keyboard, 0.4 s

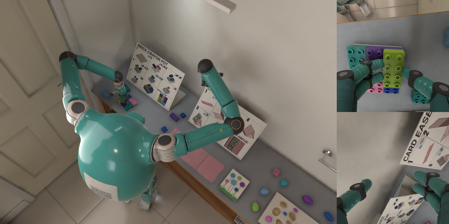R 241 1116 915, 22 86 46, -19 50 -84, 67, tips 0 -43 145, 12 41 146, -12 41 147. L -285 1473 1002, 1 100 1, -64 0 77, 25, tips 0 21 144, 12 -21 146, -12 -21 145. Base. Camera 2281, 2 85 52, 100 -2 0

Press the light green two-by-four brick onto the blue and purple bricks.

L> r7 w1 x13 thumb 0 25 12 index 0 -20 8 middle 0 -19 7
